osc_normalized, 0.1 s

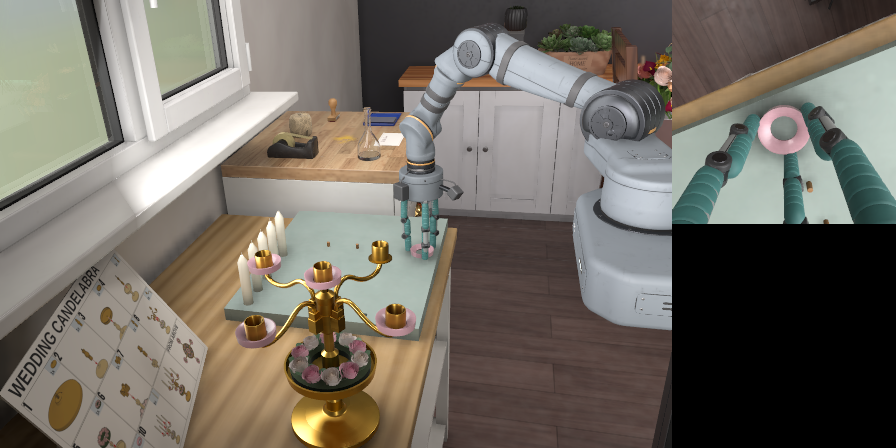R 458 -371 46, -1 1 -100, -35 94 1, 53. Camera 263 933 746, 27 -86 -43, -96 -27 -7

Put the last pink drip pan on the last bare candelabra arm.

[0.000, 0.000, 0.063, 0.000, 0.000, 0.000, 0.29]
